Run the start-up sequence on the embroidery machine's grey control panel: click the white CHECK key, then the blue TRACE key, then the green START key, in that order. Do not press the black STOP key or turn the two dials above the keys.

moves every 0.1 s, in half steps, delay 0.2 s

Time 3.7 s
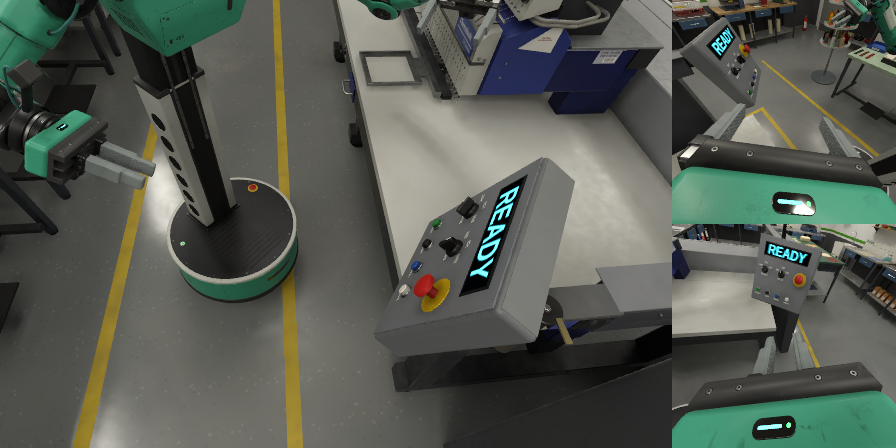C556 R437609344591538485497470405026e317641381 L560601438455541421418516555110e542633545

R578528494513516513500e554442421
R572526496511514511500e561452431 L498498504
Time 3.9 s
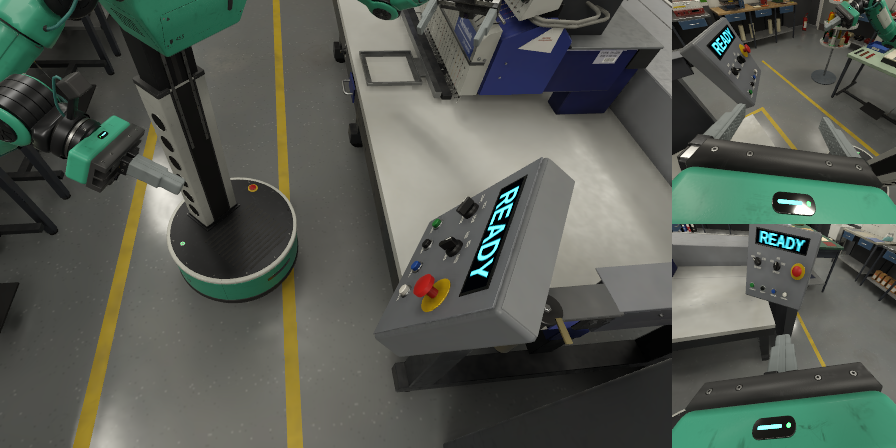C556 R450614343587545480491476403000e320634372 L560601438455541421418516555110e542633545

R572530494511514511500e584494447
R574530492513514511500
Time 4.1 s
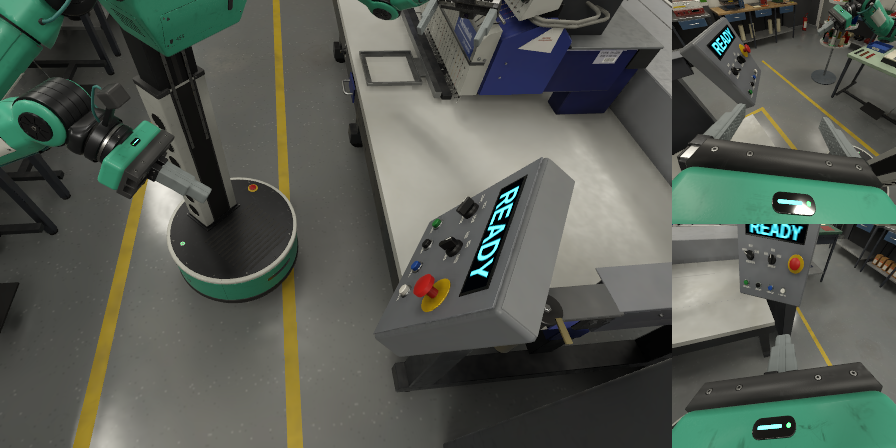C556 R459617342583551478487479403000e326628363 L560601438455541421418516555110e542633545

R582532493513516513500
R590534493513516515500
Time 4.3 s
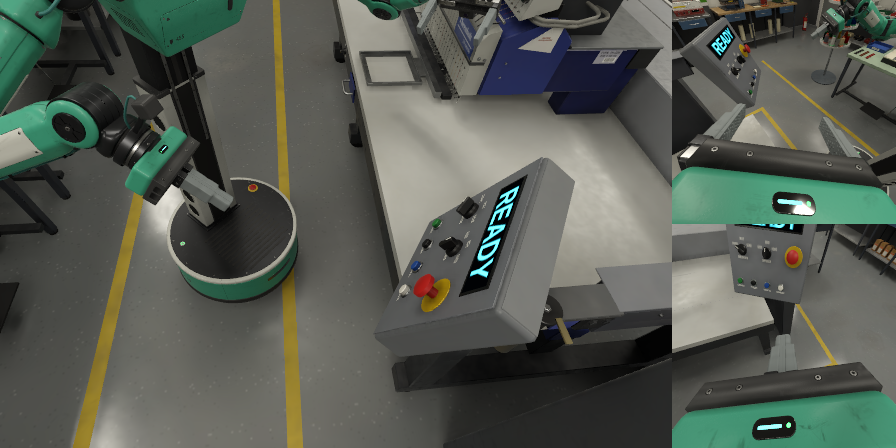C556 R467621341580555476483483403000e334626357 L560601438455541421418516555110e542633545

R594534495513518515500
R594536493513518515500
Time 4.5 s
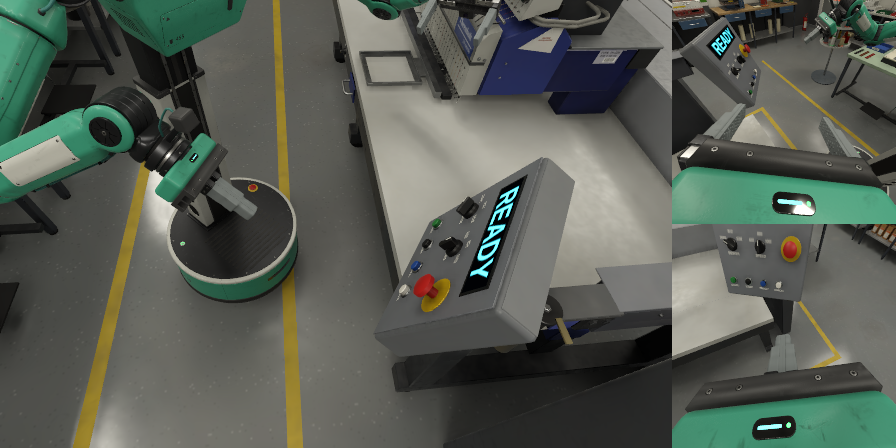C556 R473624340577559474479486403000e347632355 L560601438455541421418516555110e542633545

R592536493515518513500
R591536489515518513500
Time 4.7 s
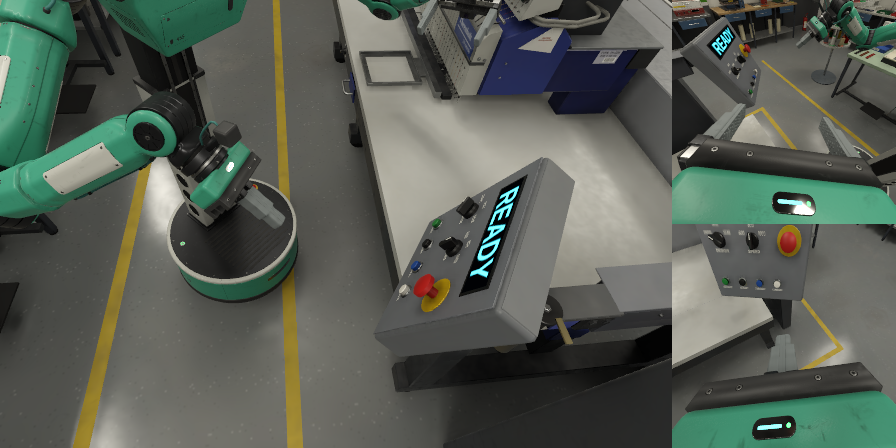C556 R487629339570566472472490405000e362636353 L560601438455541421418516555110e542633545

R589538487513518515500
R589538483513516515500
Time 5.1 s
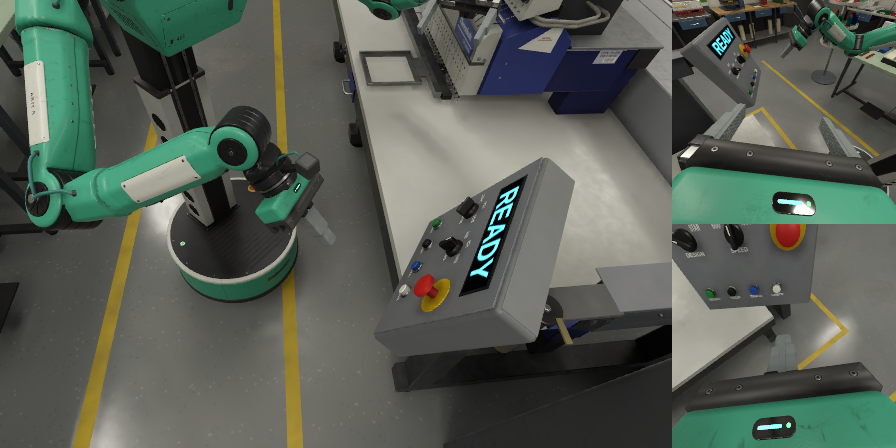C556 R504636336560575472462496408000e389638355 L560601438455541421418516555110e542633545

R563530481509512507500
R545522480506508506500
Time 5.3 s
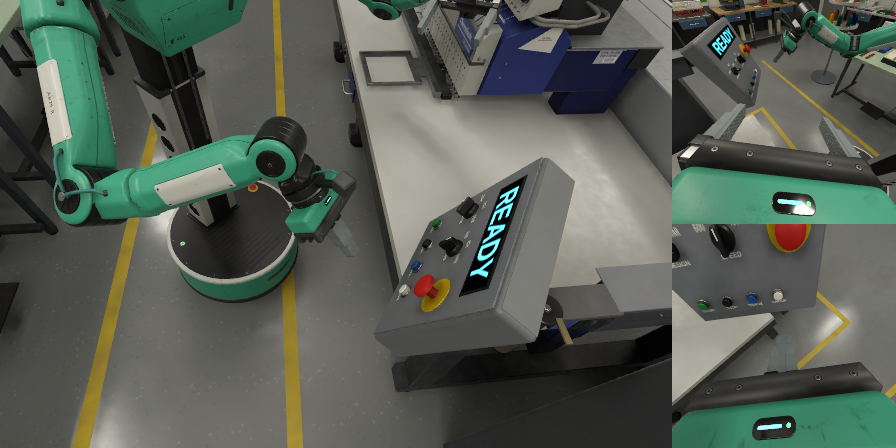C556 R516641334553580472456498410000e400637356 L560601438455541421418516555110e542633545

R525514486
R507504493500502500500
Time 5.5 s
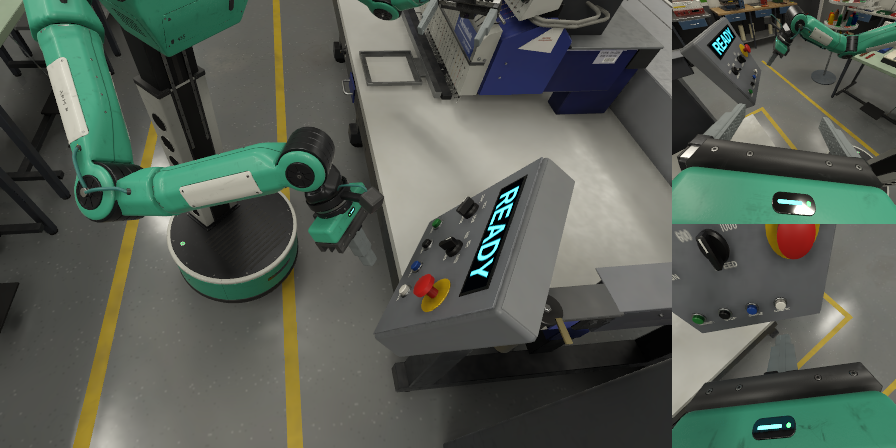C556 R523645332549583473452500412000e409635358 L560601438455541421418516555110e542633545

R498500500
hold
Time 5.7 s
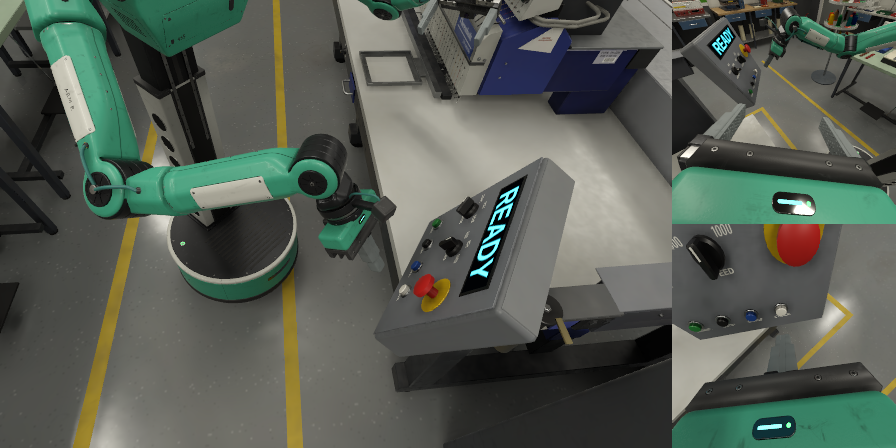C556 R526646330548583473451500413000e412634359 L560601439455541421418516555110e542633545

hold
hold
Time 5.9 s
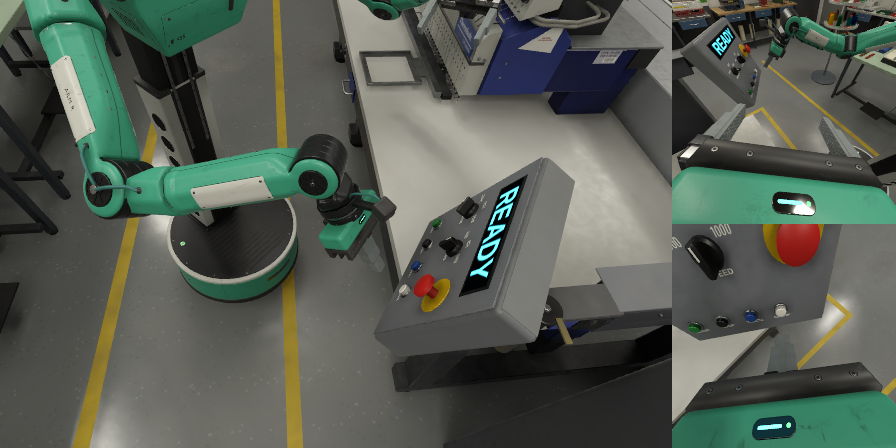C556 R526646331548583473451500413000e413634359 L560601439455541421418516555110e542633545

hold
R496496500
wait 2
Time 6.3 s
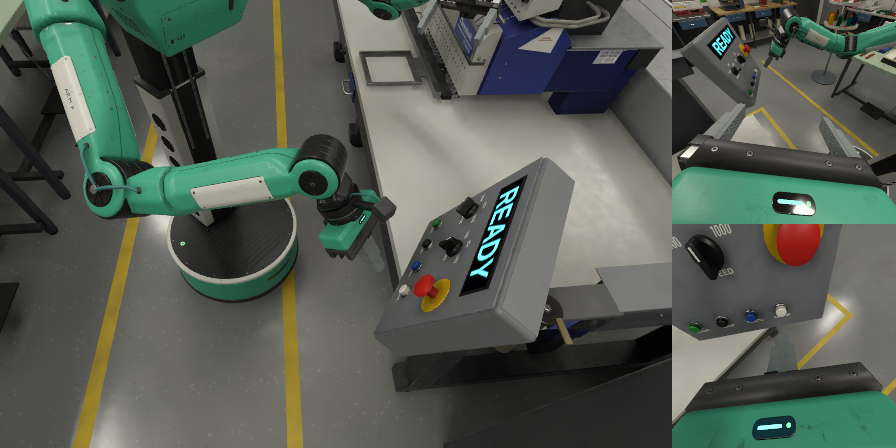C556 R526646331548583473451500413000e413634359 L560601439455541421418516555110e542633545

R496498500
hold
R500502498
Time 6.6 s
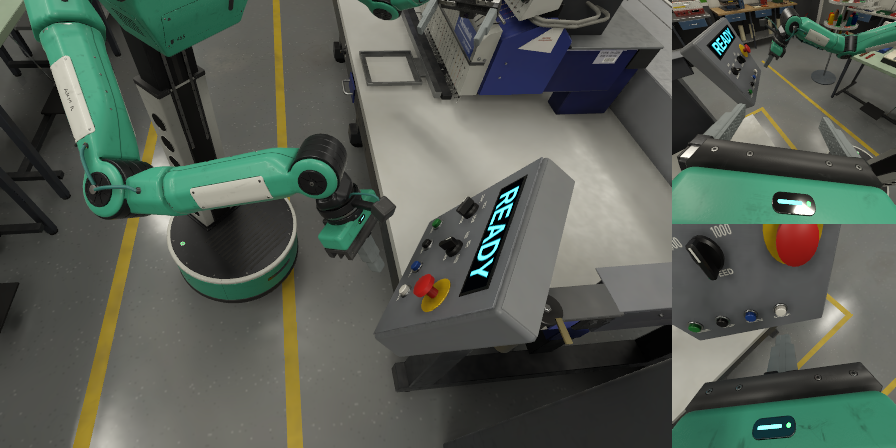C556 R525646330548583473451500413000e413634359 L560601439455541421418516555110e542633545

R515516491
R529528484
R537528481
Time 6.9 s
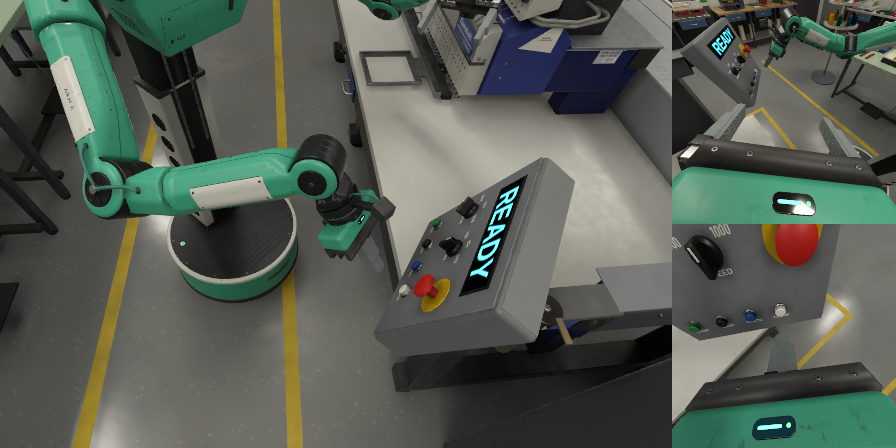C556 R526646330548583473451500413000e413634359 L560601438455541421418516555110e542633545

R537520481
R531514484
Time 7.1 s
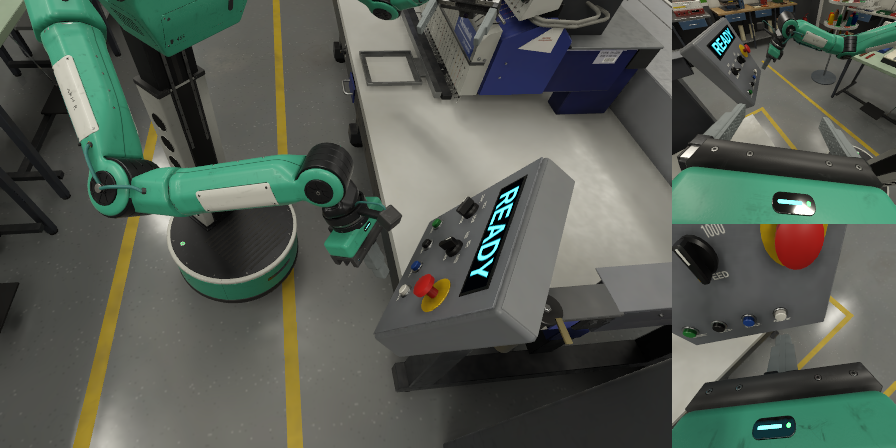C556 R528648329548583473451500413000e415634360 L560601439455541421418516555110e542633545

R521510486
R509504493
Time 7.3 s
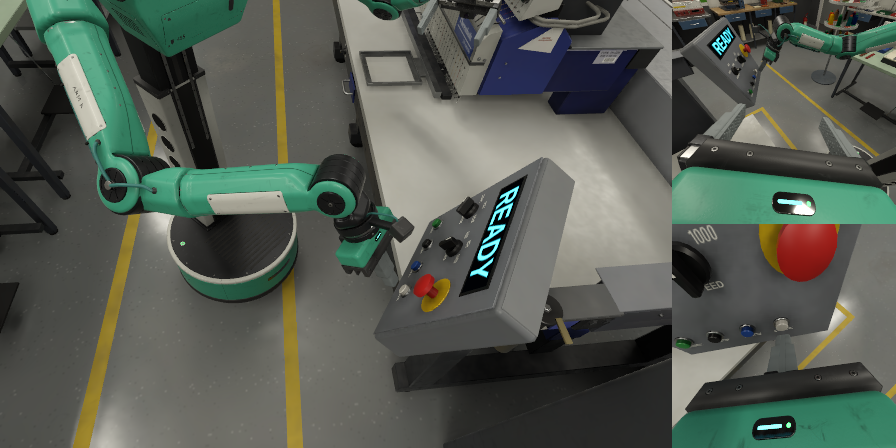C556 R533652326548583473451500413000e419633361 L560601438455541421418516555110e542633545

hold
hold
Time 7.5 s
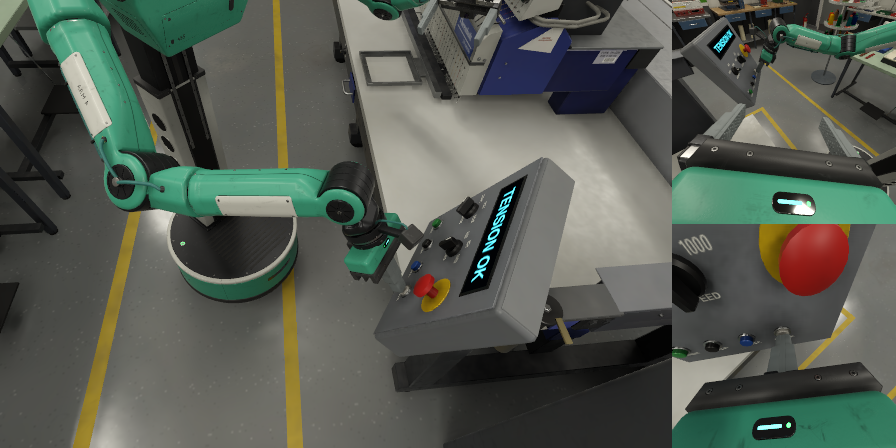C556 R536653325548583473451500413000e421632362 L560601438455541421418516555110e542633545

hold
R489494507e496510502
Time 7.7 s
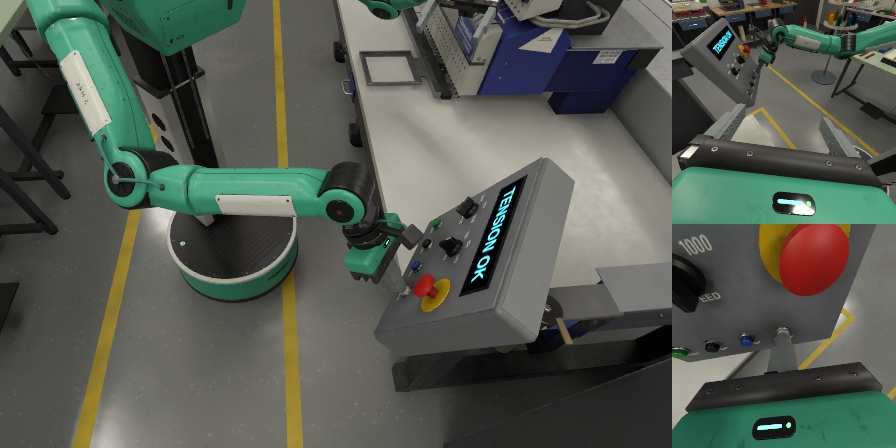C556 R536653325548583473451500413000e422631362 L560601439455541421418516555110e542633545

R475486518
R477482536
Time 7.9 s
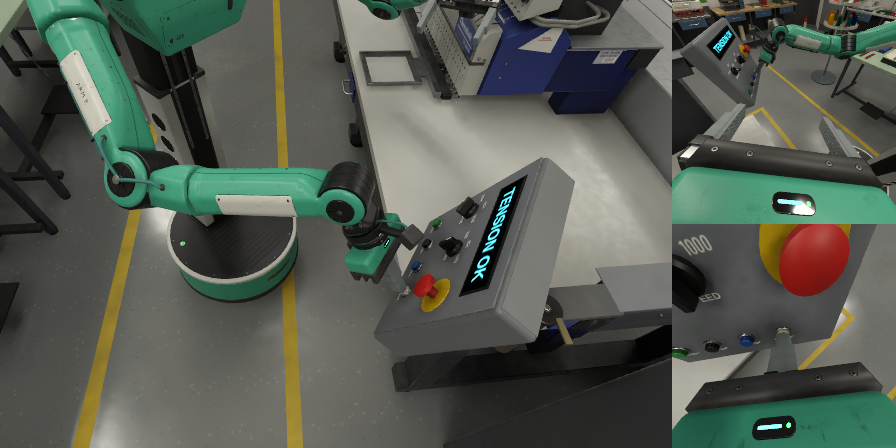C556 R536653325548583473451500413000e422631362 L560601439455541421418516555110e542633545

R488482547
R508490554
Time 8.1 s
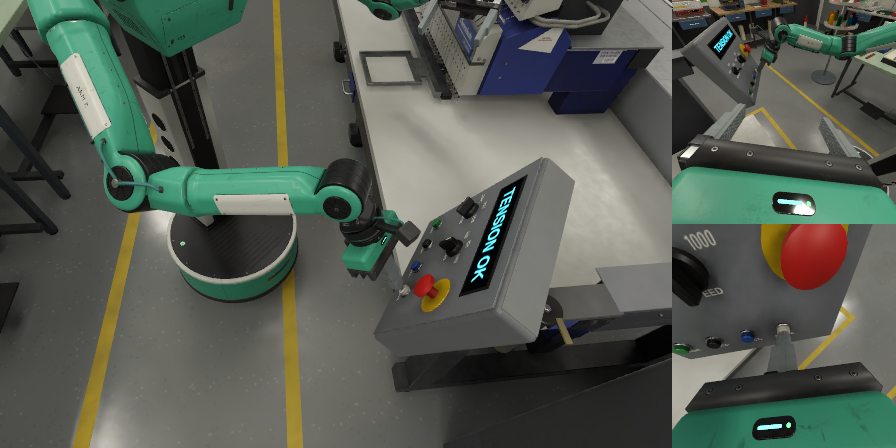C556 R534652326548583473451500413000e420633362 L561602438455541421418516555110e542633545

R526500550
R537508531
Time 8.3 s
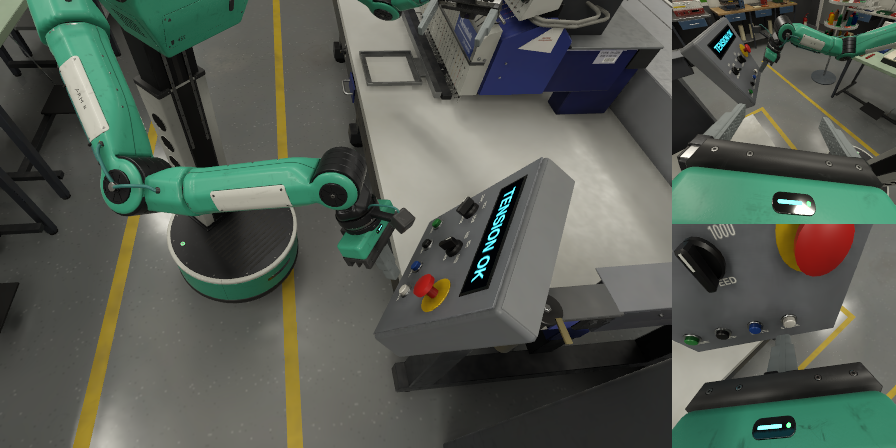C556 R533651330549583473451500413000e419635362 L560601438455541421418516555110e542633545

R537512509
R530512494
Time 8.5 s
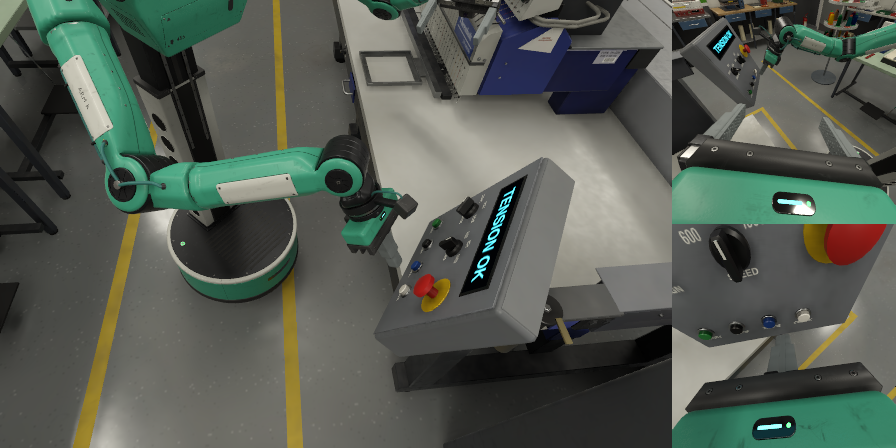C556 R535650336549583472451500413000e421635364 L560601439455541421418516555110e542633545

R519508490
R507504493
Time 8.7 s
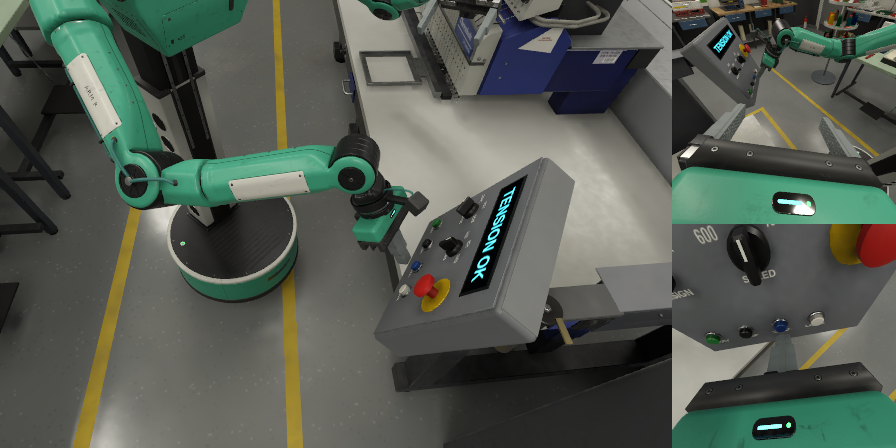C556 R540652338548583472451500413000e425634365 L560601439455541421418516555110e542633545

hold
hold
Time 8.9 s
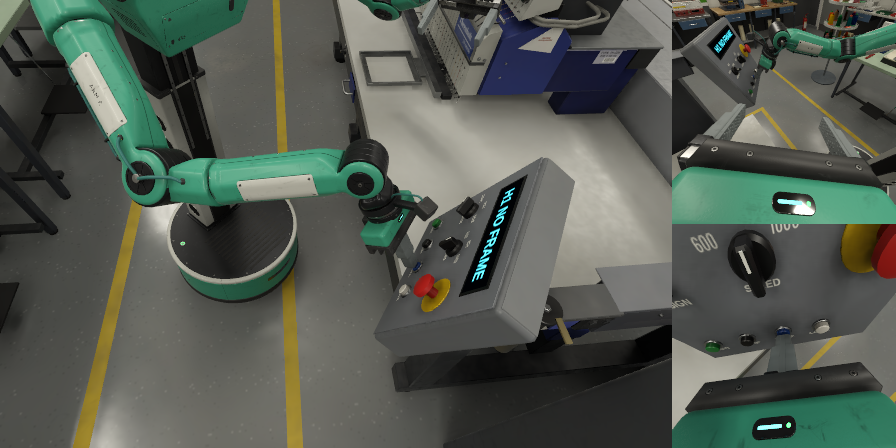C556 R542653337548583473451500413000e427633366 L560601439455541421418516555110e542633545

hold
R488494505
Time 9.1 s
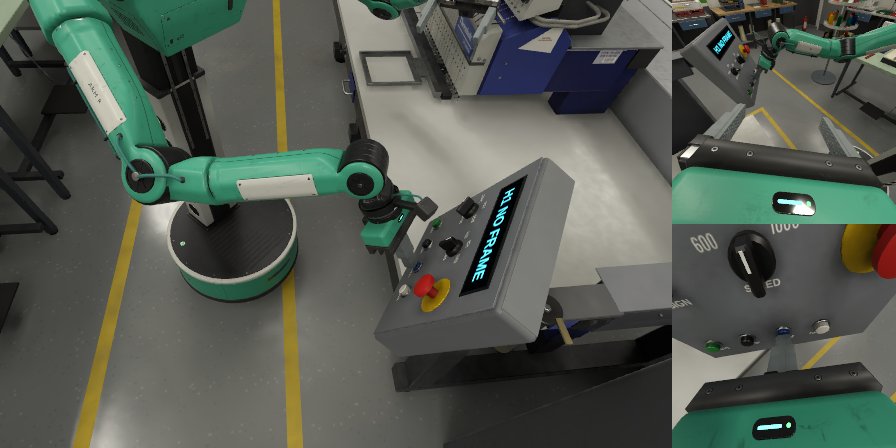C556 R542653337548583473451500413000e427633366 L560601439455541421418516555110e542633545

R477486518
R477482542
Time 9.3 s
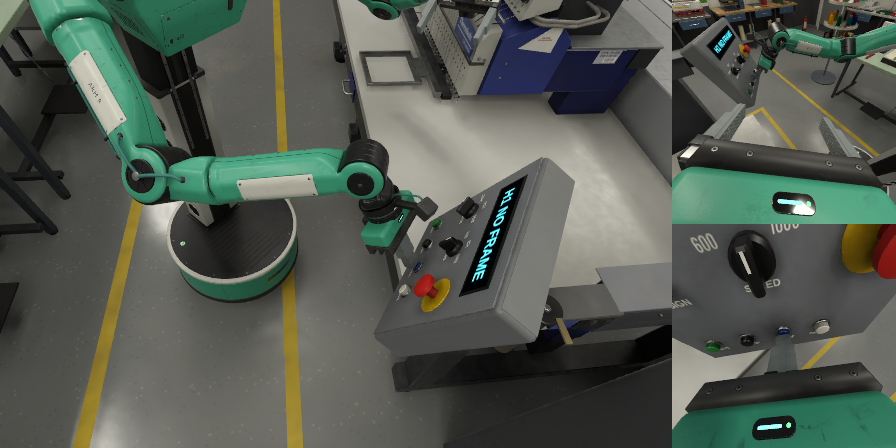C556 R542653337548583473451500413000e427633366 L560601439455541421418516555110e542633545

R489480563e498504502
R511484581e519494509
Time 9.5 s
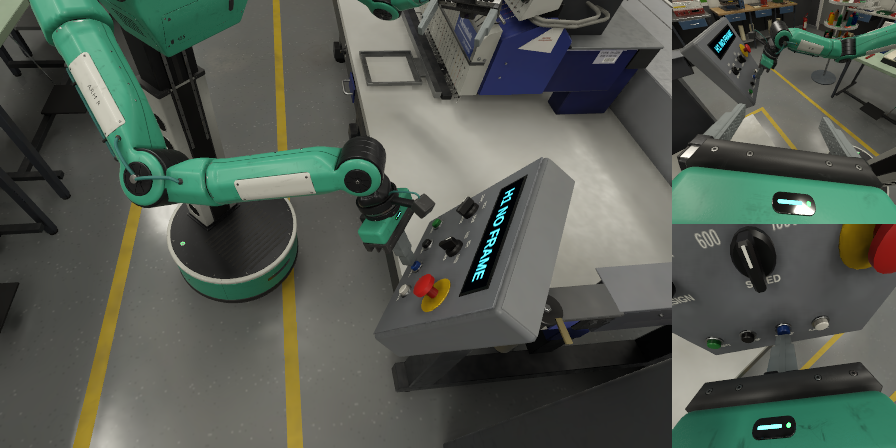C556 R541652338548583473451500413000e425634366 L560602438455541421418516555110e542633545

R533492586e540488519
R548502576e548476518
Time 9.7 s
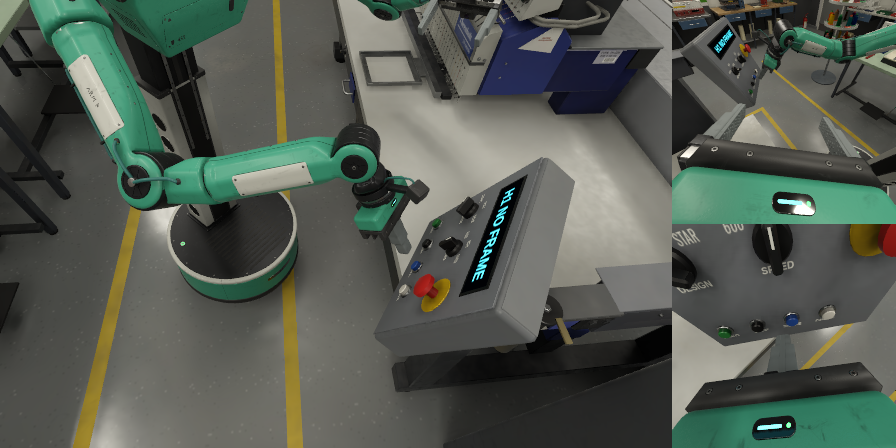C556 R540650345549583472451500413000e424635366 L560601438455541421418516555110e542633545

R551508560e550472518
R543510531502500500500
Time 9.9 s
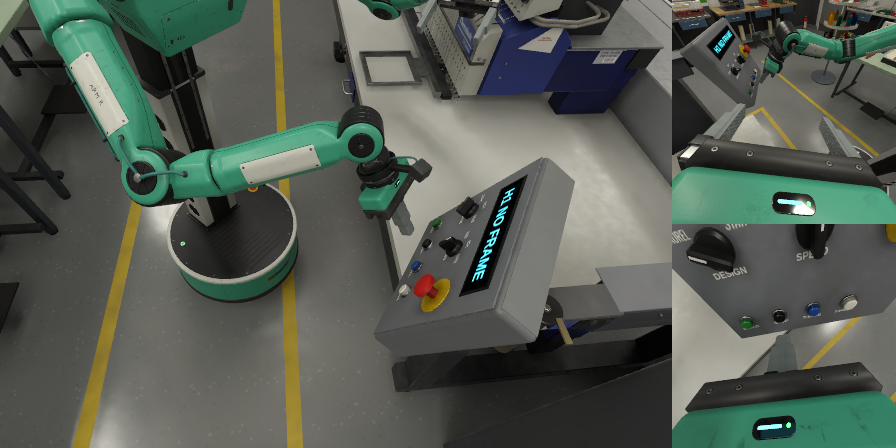C556 R543649355549583472451500413000e428634367 L560601439455541421418516555110e542633545

R533512507
R525510492
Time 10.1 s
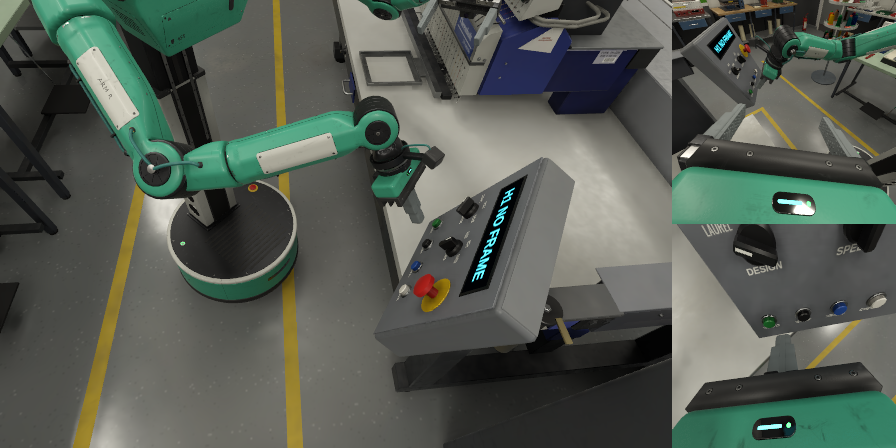C556 R549650361548583472451499413000e432631369 L560601439455541421418516555110e542633545

R517508489
R509504493
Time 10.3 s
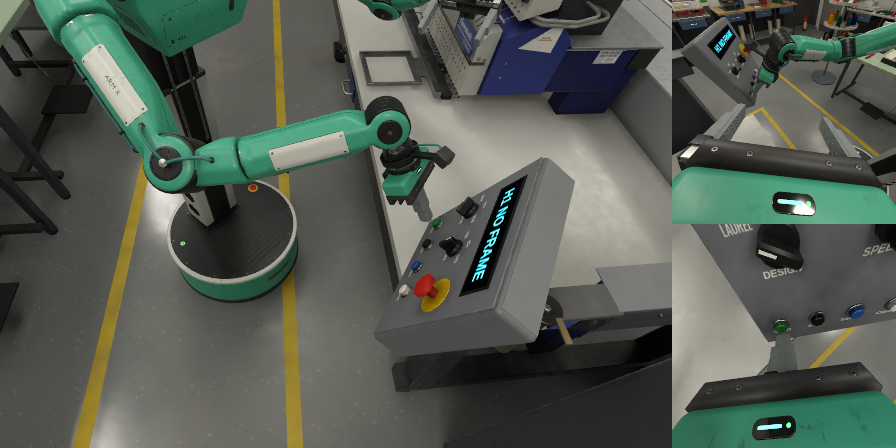C556 R553652362548583473451500413000e436630371 L560601439455541421418516555110e542633545

hold
hold
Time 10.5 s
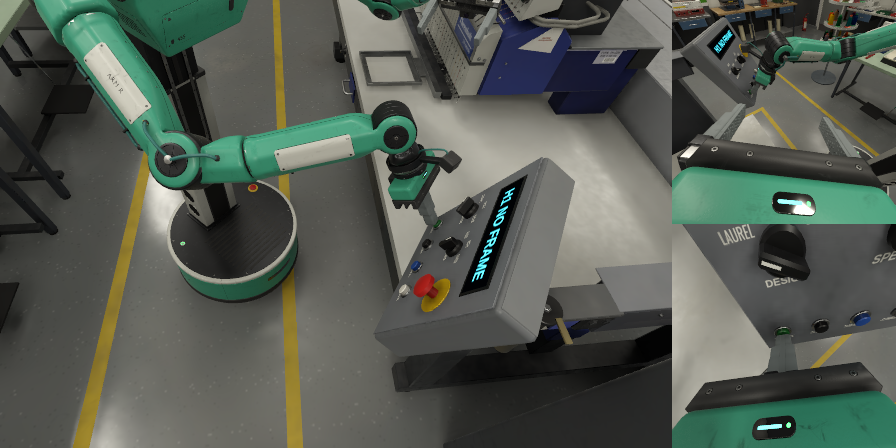C556 R555653361548583473451500413000e438629372 L560601439455541421418516555110e542633545

hold
R484492505
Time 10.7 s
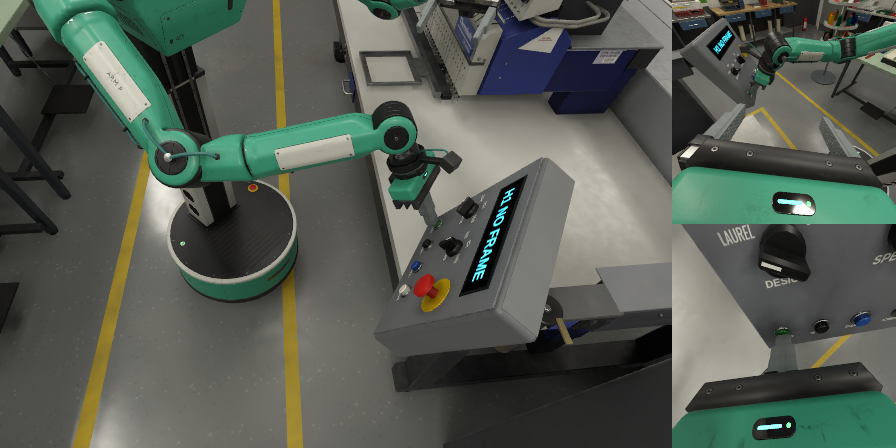C556 R555653361548583473451500413000e438629372 L560601439455541421418516555110e542633545

R465482517500500500533
R444470529
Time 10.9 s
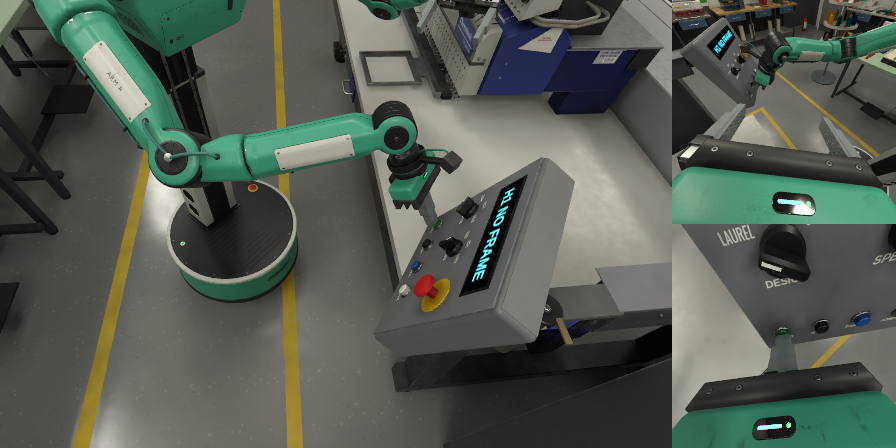C556 R555653361548583473451500413000e438629372 L560601439455541421418516555110e542633545

R429462538500500498540
R417456543500500498540
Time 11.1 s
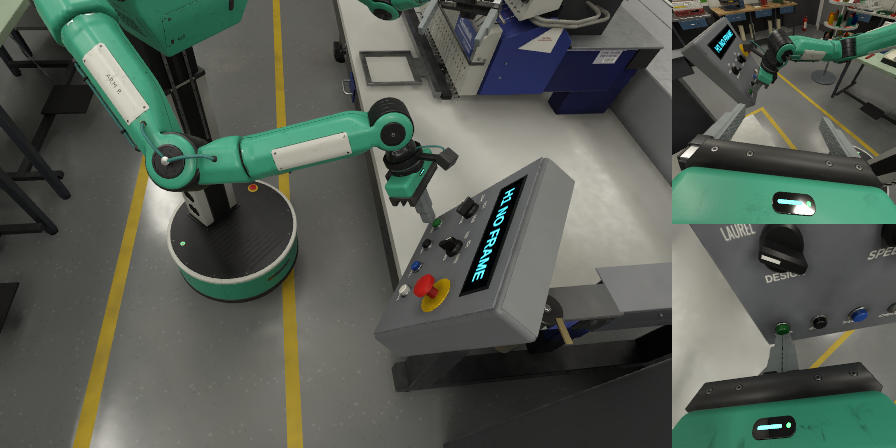C556 R553652363548583473451500413010e436630371 L561602438455541421418516555110e542633545

R415456543500500500540
R421458540500500502539
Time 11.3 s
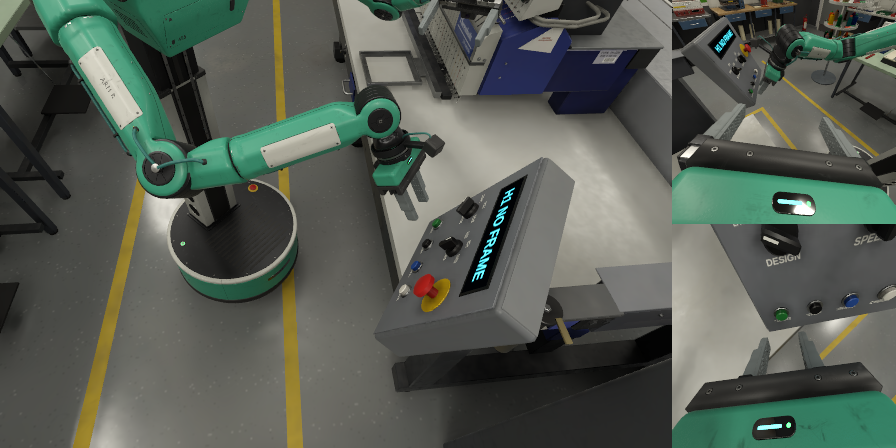C556 R546648367549583473451500413050e431632368 L561601439455541421418516555110e542633545

R429464538e468488472
R444472529e474482474
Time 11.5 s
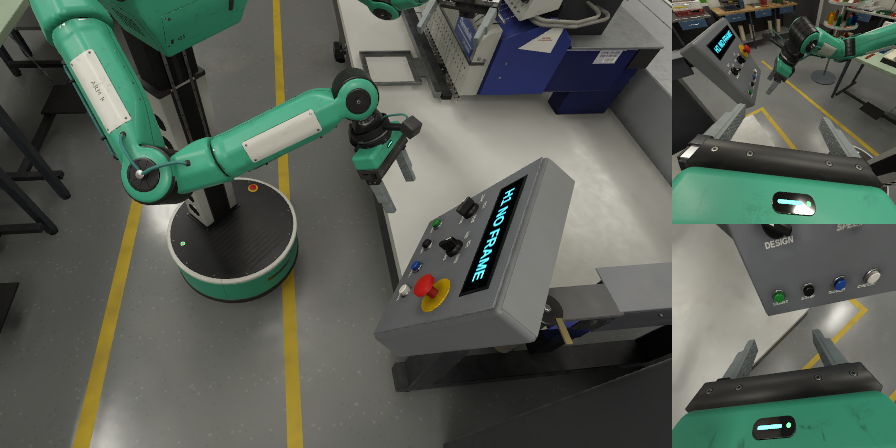C556 R539644370549583473451500413082e426633365 L560601439455541421418516555110e542633545

R461480519
R479490510
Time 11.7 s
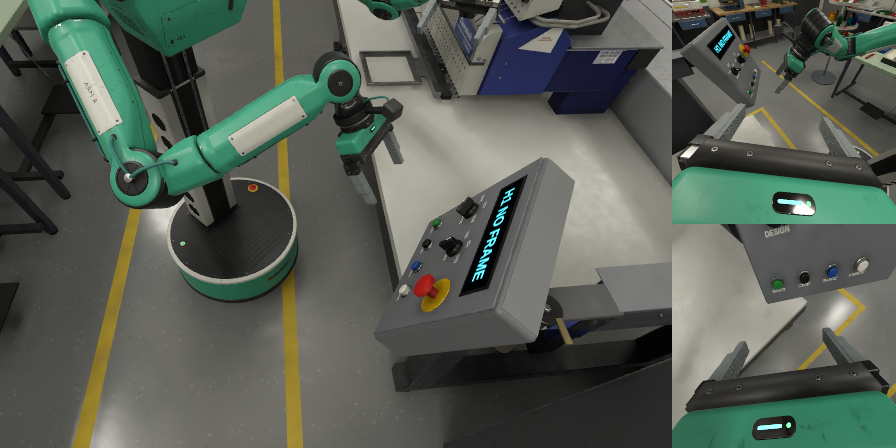C556 R531640375549583473451500413110e422632362 L560601439455541421418516555110e542633545

hold
hold
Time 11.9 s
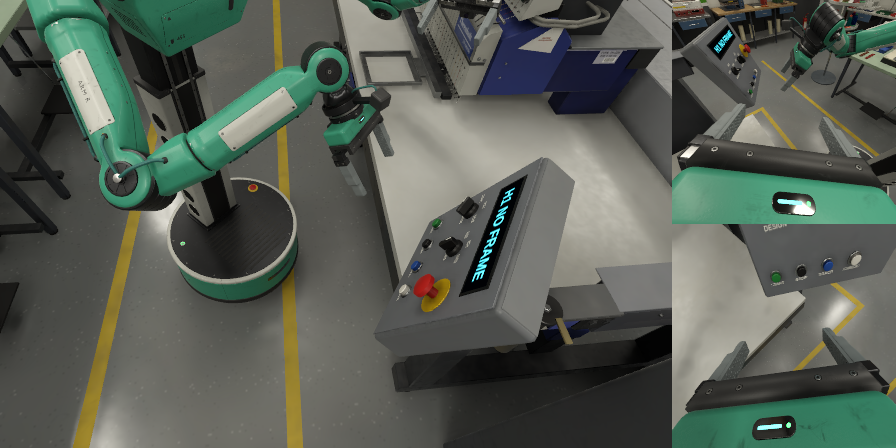C556 R525637378549583473451500413110e420631361 L560601439455541421418516555110e542633545

hold
R496498500
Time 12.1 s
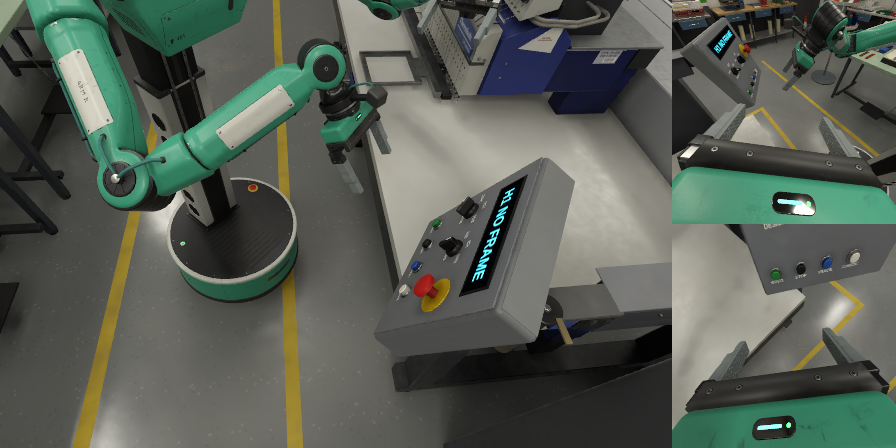C556 R524637378548583473451500413110e420631361 L560601439455541421418516555110e542633545

hold
hold
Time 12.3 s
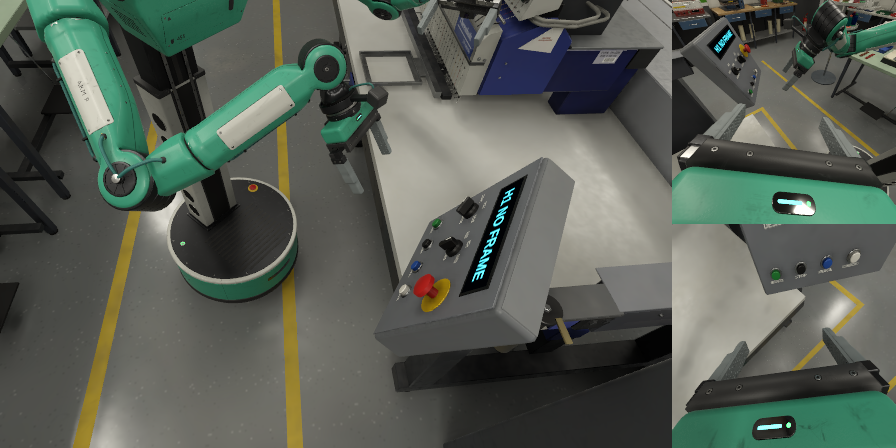C556 R524637378548583473451500413110e420631361 L560601439455541421418516555110e542633545

hold
hold
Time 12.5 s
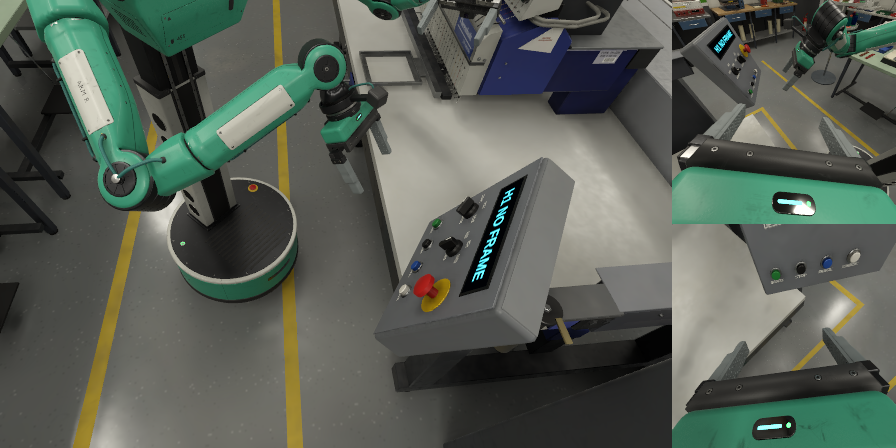C556 R524637378548583473451500413110e420631361 L560601439455541421418516555110e542633545

hold
hold
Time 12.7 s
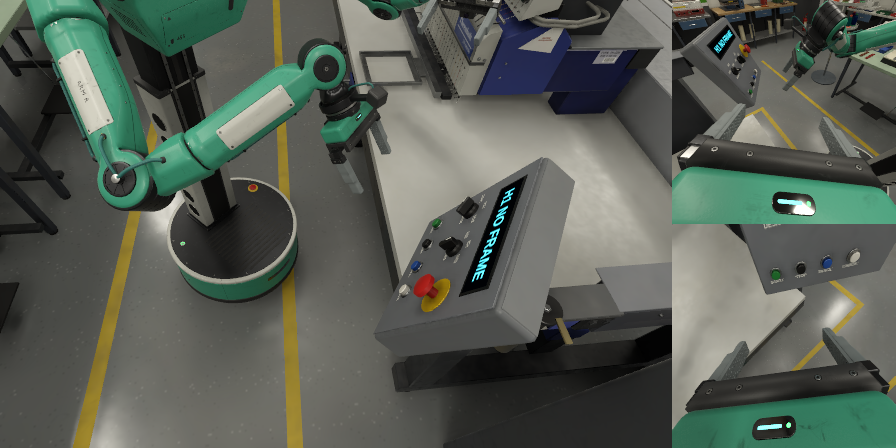C556 R524637378548583473451500413110e420631361 L560601439455541421418516555110e542633545

hold
hold
